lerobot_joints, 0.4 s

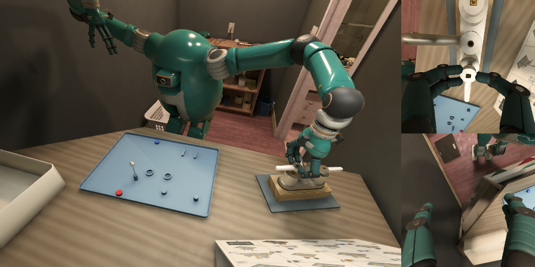R joints 113 89 -46 126 133 -111 -14, 291 -241 310, 0 1 -100, 0 100 1, 126, tips 0 -75 146, 12 74 147, -12 74 147. L joints 81 121 -82 82 -64 83 18, 297 663 134, -4 -4 -100, 77 64 -6, 20, tips 0 20 129, 12 -17 131, -12 -16 131. Torso joints 448. Base. Camera 783 594 545, -67 -39 -63, -55 83 7
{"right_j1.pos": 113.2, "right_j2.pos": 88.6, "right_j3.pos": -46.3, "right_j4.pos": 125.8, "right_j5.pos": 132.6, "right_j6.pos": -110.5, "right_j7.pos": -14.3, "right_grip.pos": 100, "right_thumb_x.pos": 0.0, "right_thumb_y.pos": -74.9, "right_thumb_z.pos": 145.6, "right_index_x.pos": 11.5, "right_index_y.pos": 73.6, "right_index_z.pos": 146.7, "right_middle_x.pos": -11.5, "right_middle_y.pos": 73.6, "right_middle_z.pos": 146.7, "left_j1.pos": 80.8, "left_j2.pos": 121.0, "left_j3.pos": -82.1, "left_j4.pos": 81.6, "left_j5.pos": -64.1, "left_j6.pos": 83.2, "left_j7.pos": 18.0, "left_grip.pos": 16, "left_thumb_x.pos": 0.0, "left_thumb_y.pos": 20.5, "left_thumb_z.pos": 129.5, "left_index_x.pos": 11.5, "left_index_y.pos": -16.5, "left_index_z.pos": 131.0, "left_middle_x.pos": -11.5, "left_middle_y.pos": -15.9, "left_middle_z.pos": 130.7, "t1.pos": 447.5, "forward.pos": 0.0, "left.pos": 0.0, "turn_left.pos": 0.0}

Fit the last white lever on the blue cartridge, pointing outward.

{"right_j1.pos": 113.2, "right_j2.pos": 88.6, "right_j3.pos": -46.3, "right_j4.pos": 125.8, "right_j5.pos": 132.6, "right_j6.pos": -110.5, "right_j7.pos": -14.3, "right_grip.pos": 100, "right_thumb_x.pos": 0.0, "right_thumb_y.pos": -74.9, "right_thumb_z.pos": 145.6, "right_index_x.pos": 11.5, "right_index_y.pos": 73.6, "right_index_z.pos": 146.8, "right_middle_x.pos": -11.5, "right_middle_y.pos": 73.6, "right_middle_z.pos": 146.8, "left_j1.pos": 80.6, "left_j2.pos": 121.0, "left_j3.pos": -82.4, "left_j4.pos": 81.7, "left_j5.pos": -64.0, "left_j6.pos": 82.7, "left_j7.pos": 17.9, "left_grip.pos": 4, "left_thumb_x.pos": 0.0, "left_thumb_y.pos": 7.4, "left_thumb_z.pos": 123.4, "left_index_x.pos": 11.5, "left_index_y.pos": -2.6, "left_index_z.pos": 123.1, "left_middle_x.pos": -11.5, "left_middle_y.pos": -2.9, "left_middle_z.pos": 122.9, "t1.pos": 447.5, "forward.pos": 0.0, "left.pos": 0.0, "turn_left.pos": 0.0}
